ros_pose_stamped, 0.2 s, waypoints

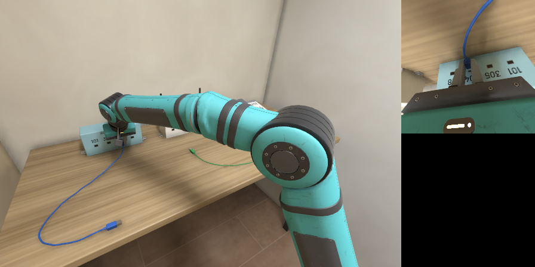R 968 51 54, 44 -15 -89, 33 94 0, 14. Camera 280 341 498, 55 -66 -51, -76 -65 2
pose: {position: {x: 0.9680, y: 0.0513, z: 0.0537}, orientation: {x: 0.165, y: 0.957, z: -0.039, w: 0.235}}
gripper: {position: 0.0139}

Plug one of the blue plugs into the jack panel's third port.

pose: {position: {x: 0.9751, y: 0.0488, z: 0.0537}, orientation: {x: 0.165, y: 0.957, z: -0.039, w: 0.235}}
gripper: {position: 0.0000}
